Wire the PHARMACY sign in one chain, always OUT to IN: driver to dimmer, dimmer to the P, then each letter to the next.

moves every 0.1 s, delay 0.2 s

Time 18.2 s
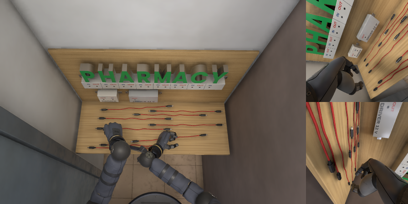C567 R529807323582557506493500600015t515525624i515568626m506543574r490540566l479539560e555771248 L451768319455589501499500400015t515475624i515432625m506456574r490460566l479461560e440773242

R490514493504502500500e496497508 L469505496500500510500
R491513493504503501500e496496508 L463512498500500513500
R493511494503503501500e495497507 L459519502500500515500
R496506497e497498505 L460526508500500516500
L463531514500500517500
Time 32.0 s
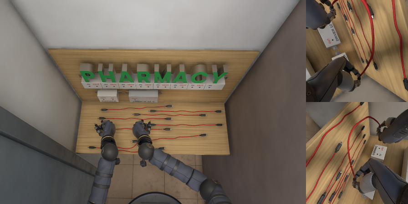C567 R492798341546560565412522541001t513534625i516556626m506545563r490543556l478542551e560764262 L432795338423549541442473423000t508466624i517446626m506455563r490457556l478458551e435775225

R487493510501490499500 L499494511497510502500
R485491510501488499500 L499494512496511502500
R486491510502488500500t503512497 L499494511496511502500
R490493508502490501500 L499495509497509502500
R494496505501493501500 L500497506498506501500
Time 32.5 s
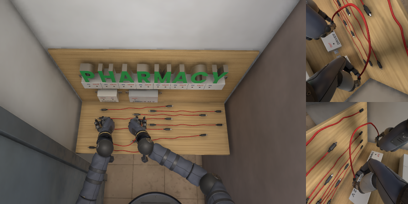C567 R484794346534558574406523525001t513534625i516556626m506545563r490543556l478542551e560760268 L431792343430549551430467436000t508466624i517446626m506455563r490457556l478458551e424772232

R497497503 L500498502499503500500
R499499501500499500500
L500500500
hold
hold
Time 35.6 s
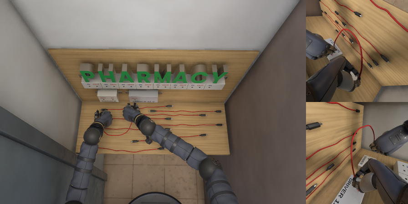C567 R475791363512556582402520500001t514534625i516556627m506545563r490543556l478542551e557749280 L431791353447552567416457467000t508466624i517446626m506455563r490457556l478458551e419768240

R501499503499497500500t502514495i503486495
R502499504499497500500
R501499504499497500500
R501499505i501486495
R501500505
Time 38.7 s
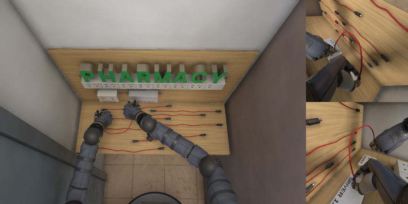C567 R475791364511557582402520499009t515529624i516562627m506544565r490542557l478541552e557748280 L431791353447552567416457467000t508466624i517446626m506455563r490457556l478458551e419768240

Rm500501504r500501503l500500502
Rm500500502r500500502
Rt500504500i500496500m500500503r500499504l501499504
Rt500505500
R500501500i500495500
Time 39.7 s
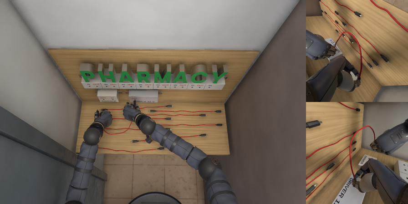C567 R475791364512556582402520500000t515537625i516557626m506543574r490540566l479539560e557749280 L431791352447552567416457467000t508466624i517446626m506455563r490457556l478458551e419768240

R502499502t500507497i501493497m500500497r500500497l501500497
R502498504t501509497i502492497
R502498505i501493498m500500497r500500497
R502499506t500507498i501494498m500500497r500500497l500500498
R502500508m500500497
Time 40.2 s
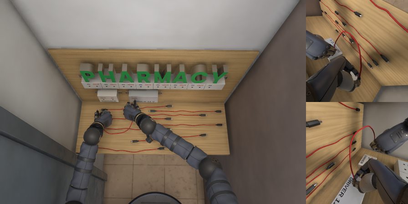C567 R476790364511557582402520500000t516538624i517555625m506543571r490540563l479539557e557748281 L431791352447552567416457467000t508466624i517446626m506455563r490457556l478458551e419768240

Rr500501498l500501498
hold
hold
R502499508
R502499509
R502499511
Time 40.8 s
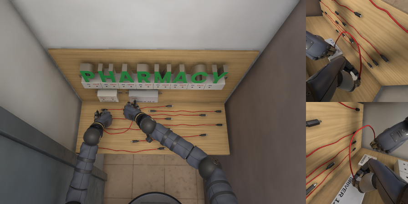C567 R476791364511557581402520500000t517537624i517554625m507544568r490541561l479540555e557748281 L431790352447552567416457466000t508466624i517446626m506455563r490457556l478458551e419768240

R503499512
R504499512
R504500513
R504501513501501499500
hold
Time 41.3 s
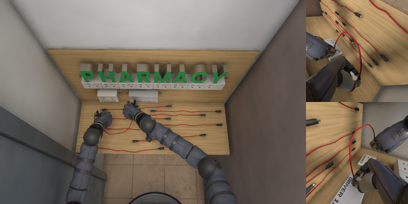C567 R475790365511557581402520500000t518537624i517554625m507544568r490541561l479540555e556747281 L431790352447552567416457466000t508466624i517446626m506455563r490457556l478458551e419768240

hold
hold
R503501505
R501500501
R500500499t499506498
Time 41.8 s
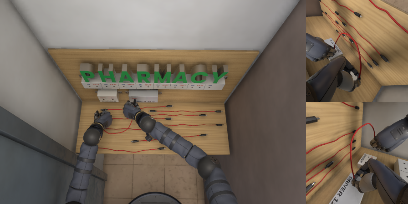C567 R475790366512557582402520500000t517538624i517555625m507544568r490541561l479540555e556747282 L431790352447552567416457466000t508466624i517446626m506455563r490457556l478458551e419768240

R500500498
hold
Rt500507498i501493498m500500499r500501499l500500499
Rt499505499i500495499m500501498r500501498
hold
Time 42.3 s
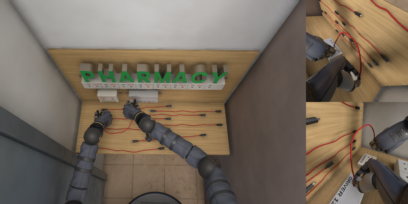C567 R475790365512556582402521501000t516538624i517555625m507544568r490541561l478540555e556748281 L431791353447552567416457467000t508466624i517446626m506455563r490457556l478458551e419768240

hold
hold
Le507503499
Le520508498
Le529510497
Le533509498
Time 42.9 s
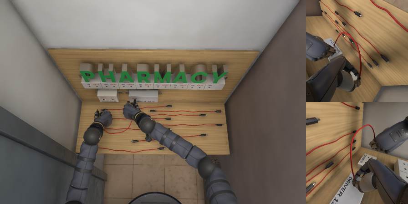C567 R475790365512556582402521501000t515537624i516555626m507545566r490542559l478540554e556748281 L431791353447552567416457467000t508466624i517446626m506455563r490457556l478458551e422770239

Le534508499
Le528506500
L501500499
hold
hold
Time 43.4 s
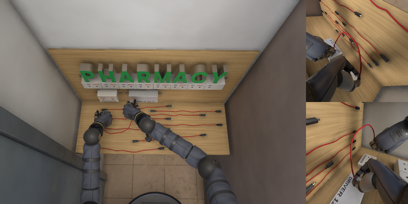C567 R475790365512556582402520501000t515537624i516555626m507545566r490542559l478540554e556748281 L431791352447552567416457467000t508466624i517446626m506455563r490457556l478458551e437773239

R500499500m500500501 L499500500
Rt500502499i500498499r500500502l501500501 L499500501500501500500e493499500
R499498500t500495500i500506500m500500502r500500503l500500503 Le492499500
R499497499t500488500i499512500m500498505r500500504
R498492494t500487500i499514500r500500503l500500503
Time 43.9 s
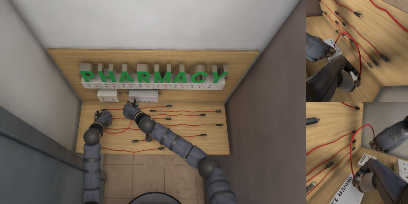C567 R475790365512556582402521501000t515538624i516555626m507545567r490542560l479540554e556748281 L430791353447552567416457467000t508466624i517446626m506455563r490457556l478458551e435773239

R499487486t500491500i499510500m500499504 L501499500501500499500
R500486472500502500500m500500502r500500502l500500502 L504497500501502497500e494499498
R503490462500504500500m500501502 L508496499501504495500e488498498
R510499464501510498500 L512493499502507493500
R516506472501516497500r500499501l501499501 L516491499503510491500
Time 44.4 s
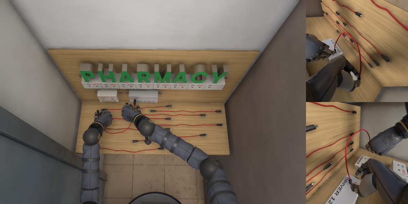C567 R475785357514556581402520502016t515525624i515569625m507543573r490542564l478540558e560752277 L432790353450553569414460468000t508466624i517446626m506455563r490457556l478458551e432773239

R519511479501518498500 L520490498502513491500
R520512484501519498500r500499501e496514482 L522492498502514493500
R521513486501519499500 L521499500502515496500t505488497i502512496
R522513486501519499500 L519507505501515499500t504489497i501511496
R523514487501518500500 L512510516500511501500
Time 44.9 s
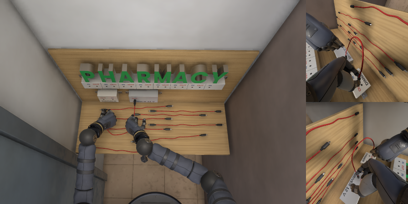C567 R485788343539554574408523531017t515524624i515569625m507544574r490541566l479539559e560761266 L443786352473555579405473486000t508466624i517446626m506455563r490457556l478458551e426771239

R522513489502518502500 L507509524500507501500i501511496e503494524
R522513490503518503500 L503507523t504487497i502512496
R521512490503518504500 L502503517t505488497i502511496
R521512490504517505500 L501500508
R520511490505517505500
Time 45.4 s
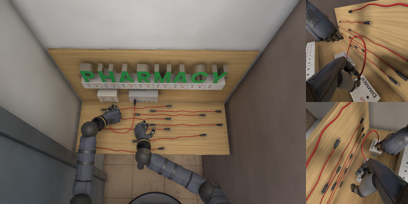C567 R498796336560554559423519561017t515524624i515569625m507544574r490541566l479539559e559767257 L448791362485555582404473500000t507466624i516446626m506455563r490457556l478458551e427768249

R520511491505517504500
R518511491505517505500 L500500500
R518511492504516505500
R516510493504514504500
R512507495503511503500
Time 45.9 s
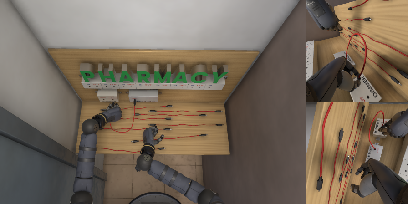C567 R509802331571556543445506584017t515524624i515569625m507544574r490541566l479539559e558771249 L448791363485555582404473500000t508466624i517446626m506455563r490457556l478458551e427768249

R508505496502507502500
R504502498501504501500
R502501499
hold
hold
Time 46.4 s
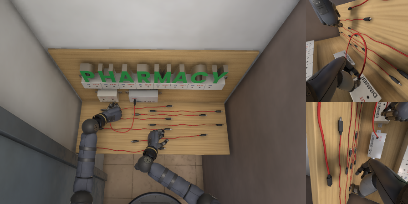C567 R515805328574558534458500591017t515524624i515569625m507544574r490541566l479539559e557771247 L448791363485555582404473500000t508466624i517446626m506455563r490457556l478458551e427768249

L500500500501498500500t505490498i502510497l500500501
L500500500503496500500t505491498i501509497m500500501r500500501
L500501500504495501500i501509497
L501501500504494501500i501508497m500500502r500501502l501501501
L501501500504495500500t504492498i501508497l501501501
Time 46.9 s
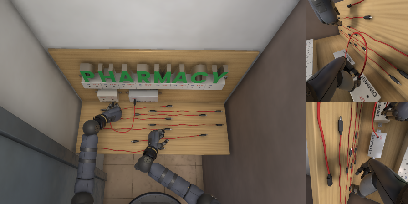C567 R515805328574558534458500591017t515524624i515569625m507544574r490541566l479539559e557771247 L448791363481552583404472495001t508466624i517446626m506455564r490457557l478458551e428769247

L500500500503496500500m500500502l501501502
Lr500500501
hold
L501500500
Li501508498m500501501r500500501
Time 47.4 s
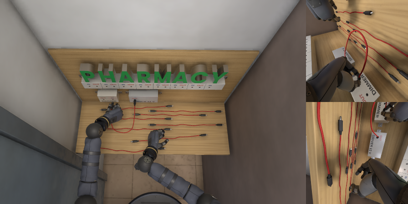C567 R515805328574558534458500591017t515524624i515569625m507544574r490541566l479539559e557771247 L447791363475548584405473488001t509467624i516446626m506455566r490458559l479459553e431771245

hold
Lt504492499
hold
hold
hold
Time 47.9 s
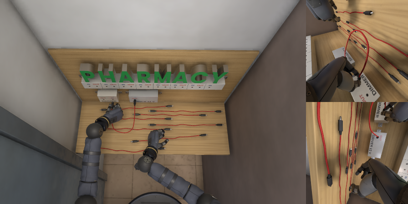C567 R515805328574558534458500591017t515524624i515569625m507544574r490541566l479539559e557771247 L448791363475548584405473488001t509467625i516446626m506456567r490458559l479459554e431771245

L500500501499500500500
L500499503498499500500
L500499504498499500500
L500500503498500500500
L500500504
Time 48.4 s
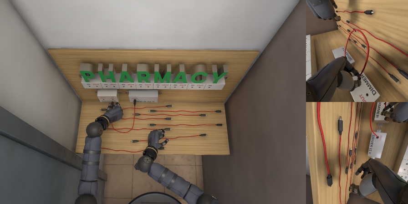C567 R515805328574558534458500591017t515524624i515569625m507544574r490541566l479539559e557771247 L448791364475550583405472488001t509467625i516446626m506456567r490458559l479459554e431770247

L500499505
L500499504
L500500504
Lt503490497i502508497
Lt503488497i502509497r500500499
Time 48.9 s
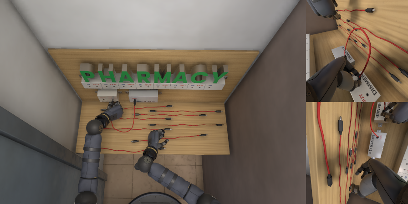C567 R515805328574558534458500591017t515524624i515569625m507544574r490541566l479539559e557771247 L448791366475551582405472488001t510468625i516446626m506456567r490458559l479459554e431769249

Lt502487496i502510496m500499498l500500499
Lt501487496i501512496r499499498l500499498
L500499502t500486496i501513495m500500497r499499498
L500499503i502514495m500500498r500499498
L500499504l500500499
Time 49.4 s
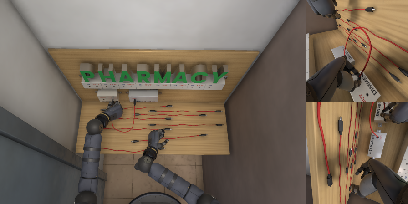C567 R515805328574558534458500591017t515524624i515569625m507544574r490541566l479539559e557771247 L448791366475551582405472488001t509466624i516446626m506456565r490457558l478458552e431769249

L500499505m500499499r500500499
L500499506
hold
L500500505
Lt504487496i500511496
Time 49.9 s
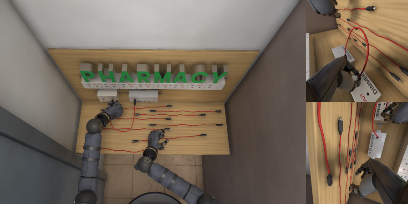C567 R515805328574558534458500591017t515524624i515569625m507544574r490541566l479539559e557771247 L448790367475551582405472488000t507466624i518448626m506455563r490457556l478458551e431769250

L500500505
hold
hold
L499500503t504489498i502508497
L499500501t501496499i500503499
L499500501t500501500i500499500
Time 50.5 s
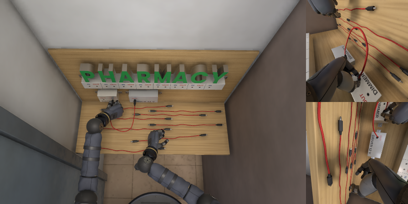C567 R515805328574558534458500591017t515524624i515569625m507544574r490541566l479539559e557771247 L448790367475551582405472488001t506467624i517449626m506455563r490457556l478458551e431769250

L500500500t500502500i499498500
Lt501503500i500497500
Lt501504500i500496500
L499500498499502500500t505506500i499488499m500502503r500501502l500501501
L498500496498504500500t506502500i498490500m500501503r500502506l501502505
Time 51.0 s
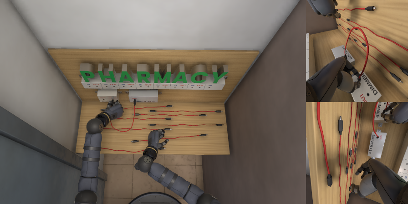C567 R515805328574558534458500591017t515524624i515569625m507544574r490541566l479539559e557771247 L448790367475551582405472488006t507471624i517446626m506455563r490457556l478458551e431769250

L497499495498505500500t506498500m500501507r500501505l500501504
L496500494498506500500t504496500i499498500m500500504r500501503l500501503
L497500494498505500500t503497500r500500502l500500502
L498500496498504500500m500500502r500500502e498499500
L500500498m500500502r500500502l501500502e501500500
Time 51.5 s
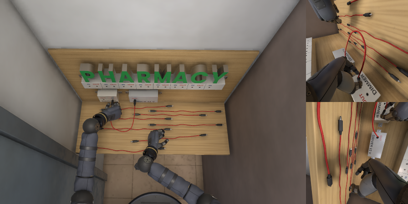C567 R515805328574558534458500591017t515524624i515569625m507544574r490541566l479539559e557771247 L447791364482554582404472498010t514471624i515436625m506456569r490459562l478460556e426768250

Lm500500502r500500502
Lm500500502r500500502l501500502
Lm500500502
L499500500m500500502
L498498500m500500502r500501501l500500501
L498496500m500500502
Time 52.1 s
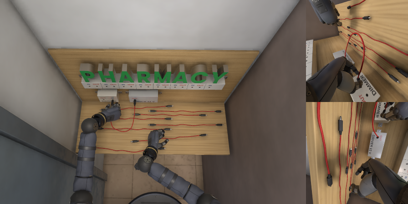C567 R515805328574558534458500591017t515524624i515569625m507544574r490541566l479539559e557771247 L447791364484555582404472500009t515471624i515436625m506457572r490459565l479460559e427768250

L499496500
hold
hold
hold
Lt500496500i500504500
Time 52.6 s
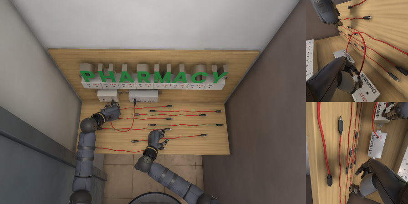C567 R515805328574558534458500591017t515524624i515569625m507544574r490541566l479539559e557771247 L446789364484555582404472500009t515471624i515436625m507457574r490460566l479461559e426768250

hold
Lt500496500i500504500
Lt500496500i500504500
Lt500496500i500504500
Lt500496500i500504500
Lt500496500i500505500
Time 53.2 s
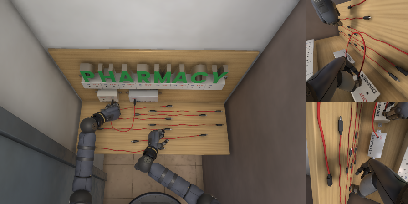C567 R515805328574558534458500591017t515524624i515569625m507544574r490541566l479539559e557771247 L446790364484555582404472500001t515465624i516441625m507457574r490460566l479461559e426768250

Lt500496500i500500499
Lt500499500i500502500
L500501500t501493497i502508497m500500499r500500499l500500499
Lt502487495i503515495m500500497r500500497l500500497
Ll501500497
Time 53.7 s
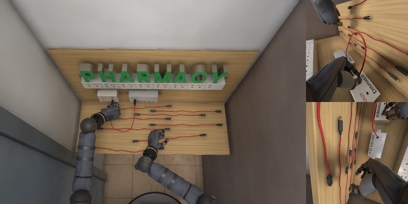C567 R515805328574558534458500591017t515524624i515569625m507544574r490541566l479539559e557771247 L446790364484555582404472500000t515462624i516443626m506457574r490460566l478461559e426768250

Lt501492498i501509497m500500497r500500497
Lm500500497r500500497l501499498
Lm500500497l501499498
L500499500m500500497r500500497l500500498
Lm500500497r500500497l500500498
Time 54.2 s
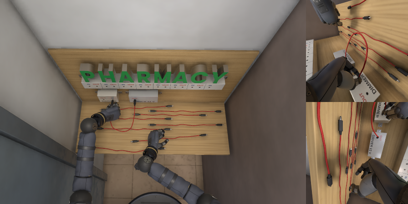C567 R515805328574558534458500591017t515524624i515569625m507544574r490541566l479539559e557771247 L446790364484555582404472500000t515462624i516445625m507457569r490460561l479460555e426768250

L501501502
L501502503m500500497r500499497l500499498
L501501504i501510497m500500497l500499498
L500500506t501489496i502511496
L500499507t501487495i502513495m500499498r500499499l500499499
L499499507t500485494i502515494
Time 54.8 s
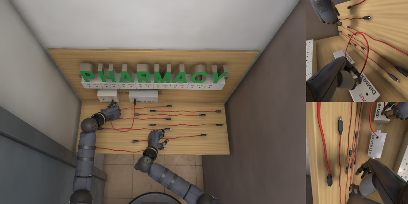C567 R515805328574558534458500591017t515524624i515569625m507544574r490541566l479539559e557771247 L446790364484555582404472500000t516462624i516445625m507456565r490459557l478459552e426767251

Lt500483494i502516493r499498499
L499499506t500481493i503518493m500499499
Lt501481493
hold
Li503518492
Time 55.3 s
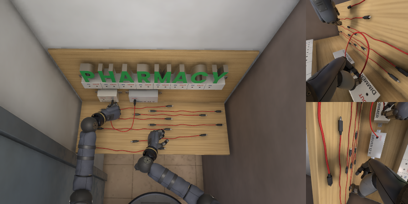C567 R515805328574558534458500591017t515524624i515569625m507544574r490541566l479539559e557771247 L446790364484555582404472500000t516462624i516446625m507455563r490457556l478458551e426767251

L500498507
L500498509
L500498509
L499498510
R500501502500500500500
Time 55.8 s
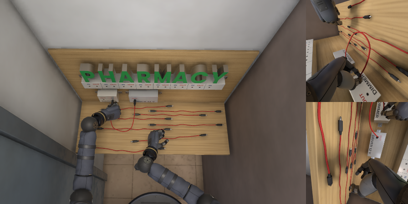C567 R515805328574558534458500591017t515524624i515569625m507544574r490541566l479539559e557771247 L446790365484555582404472500000t518462624i519446626m507455562r490457556l478458551e426767252

L499499510
hold
hold
L499499507
hold
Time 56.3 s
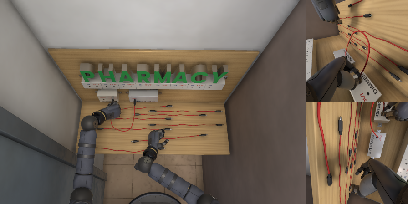C567 R515805328574558534458500591017t515524624i515569625m507544574r490541566l479539559e557771247 L447790366484555582404472500000t518462624i519446626m507455562r490457556l478458551e427767253

hold
L499500504t499483494i500516493
L500500501t499484495i500515494
L500501499t499485495i500514494
L500500499t500486495i501513495
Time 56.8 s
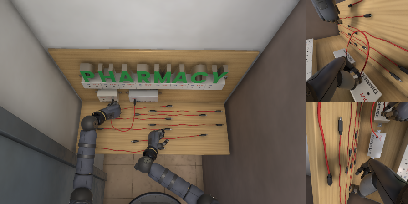C567 R515805328574558534458500591017t515524624i515569625m507544574r490541566l479539559e557771247 L447790366484555582404472500000t517462624i518446625m507455562r490457556l478458551e426767252

hold
L500500500t500490497i501509497
Lt500494498i501506498m500500501
L500500500m500501502r500500501l501501501
R501500499 Li501506498m500500502r500501502
R506498492501503500500 Lt500498499i500502499m500500502r500501504l501502502
R513496484502507500500e507503492 L500499500t500507500i499493500m500503505r500501504l500501503
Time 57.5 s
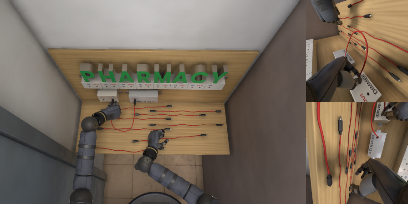C567 R515805328574558534458500591017t515524624i515569625m507544574r490541566l479539559e557771247 L447790365484555582404472500000t516462625i517445626m507455564r490458557l478459552e426767251

R516496479503510501500 Lt499512500i498487500m500501505r500501507l500501506
R517498480503512501500 L501497499t499513500i498487500l500501506
R514498482503512501500 L502492494t500509500m500500503r500501505
R509495486502509500500 L503488488t500504500m500500502r500500502
R504496491501505500500 L502487475500499500500i500499500m500500502e499507480
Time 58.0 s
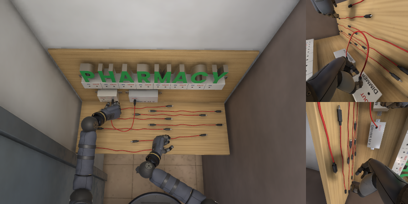C567 R523803318578558523475495597017t515525624i515569625m507544574r490541566l479539559e559773241 L447788364484555582404472500015t515475624i515432626m507456570r490459565l478461559e426767251

L500489463500497500500m500500502e499511468
L497494463501492499500m499500502e503512463
L493500469501486498500m499500502e511512463
L491505475501483497500m500500502e517510467
L490507479501482497500e514507470
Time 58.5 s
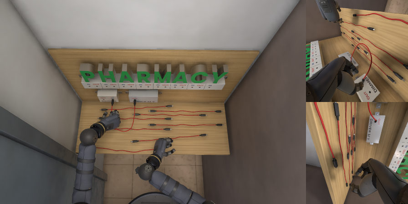C567 R524802316579558521479494598017t515525624i515569625m507544574r490541566l479539559e559774240 L446784348475554580404474488017t515476624i515430626m506457573r490459566l478461559e428773235

L490507481501482498500e509505473
L490507481501482498500e508503476
L490506481500482498500e509502477
L491506481501483498500e511502478
L491506483501484498500e511501480
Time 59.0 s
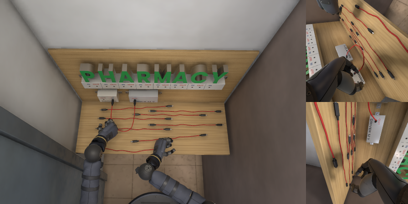C567 R523802316579558520479494598017t515525624i515569625m507544574r490541566l479539559e559774240 L439787337453555569412479457017t515476625i515430626m507457574r490459566l478461559e433775220

L492505485501486498500e509501484
L494504489500489499500e507500488
L495503492500492499500e505500492
L497501495e503500495
L499501498500498500500e502500498
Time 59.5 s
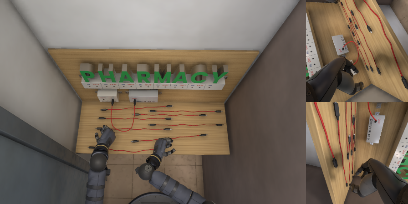C567 R524802316579558521479494598017t515525624i515569625m507544574r490541566l479539559e559774240 L435790329440556557424483437017t515476625i515430626m507457574r490459566l478461559e437775212

Le501500500
hold
hold
R500505500e501505501 L500505500e500505500
R500513500e501514501 L500513500e500514500
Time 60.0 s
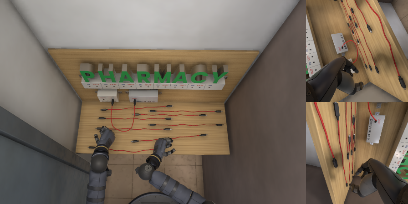C567 R524802316579558521479494598017t515525624i515569625m507544574r490541566l479539559e559774240 L435790328439556556425483436017t515476625i515430626m507457574r490459566l478461559e438775212

R500520500e500520500 L500521500e500520500
R500523500e500521500 L500523500e500521499
R500522500e500521500 L500522500e500520499
R500517500e500520501 L500517500e500521501
R500509500e500513501 L500508500e499513501
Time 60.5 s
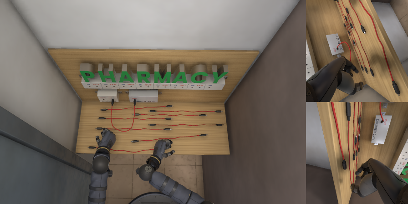C567 R524813316579558521479494598017t515525624i515569625m507544574r490541566l479539559e559783240 L435800328439556556425482436017t515476625i515430626m507457574r490459566l478461559e438785212

Le499504501
hold
hold
hold
R490496500
R480493500
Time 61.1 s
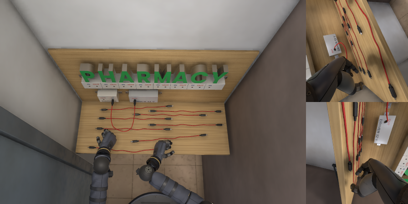C567 R524815316579558521479494598017t515525624i515569625m507544574r490541566l479539559e559786240 L435802328439556556425483436017t515476625i515430626m507457574r490459566l478461559e438788212

R473495500e481495514
R472500500e484492522
R477504500e487491521
R484506500e489492515
R491504499e494496508
